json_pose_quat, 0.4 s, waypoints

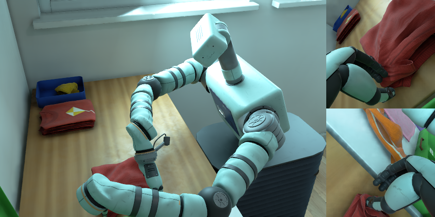R 510 266 812, 0 -3 -100, 0 100 -3, 21, tips 12 22 105, 18 56 106, 4 56 105. L 660 265 812, 0 -4 -100, 0 100 -4, 20, tips 13 -23 104, 18 -56 105, 4 -56 105. Base. Camera 677 906 1536, -24 -81 -53, -96 29 0
{"right": {"position": [0.510, 0.266, 0.812], "rotation": [0.001, 0.001, -1.000, 0.017], "gripper": 0.021, "thumb": [0.012, 0.022, 0.105], "index": [0.018, 0.056, 0.106], "middle": [0.004, 0.056, 0.105]}, "left": {"position": [0.660, 0.265, 0.812], "rotation": [0.001, 0.001, -1.000, 0.021], "gripper": 0.020, "thumb": [0.013, -0.023, 0.104], "index": [0.018, -0.056, 0.105], "middle": [0.004, -0.056, 0.105]}, "base": [0.000, 0.000, 0.000]}

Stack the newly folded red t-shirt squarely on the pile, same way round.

{"right": {"position": [0.510, 0.280, 0.812], "rotation": [0.002, 0.001, -1.000, 0.006], "thumb": [0.013, 0.023, 0.105], "index": [0.018, 0.056, 0.105]}, "left": {"position": [0.660, 0.283, 0.811], "rotation": [0.001, 0.001, -1.000, 0.002], "thumb": [0.012, -0.022, 0.104], "index": [0.017, -0.056, 0.105], "middle": [0.004, -0.055, 0.105]}, "base": [0.001, 0.000, 0.000]}
